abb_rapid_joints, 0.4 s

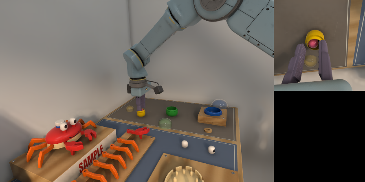R joints 12 47 -7 77 -12 67 -39, 645 -174 39, -1 0 -100, 0 100 0, 25. Torso joints 396. Camera 347 394 303, 45 -84 -29, -89 -46 -6
MoveAbsJ [12.4,46.7,-7.3,77.1,-12.3,67.0,-39.0], vmax, fine, tool0;
g_MoveTo 25.0;
Set_torso [395.7];

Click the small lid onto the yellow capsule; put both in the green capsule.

MoveAbsJ [12.2,46.2,-7.4,76.7,-12.6,67.9,-39.1], vmax, fine, tool0;
g_MoveTo 49.9;
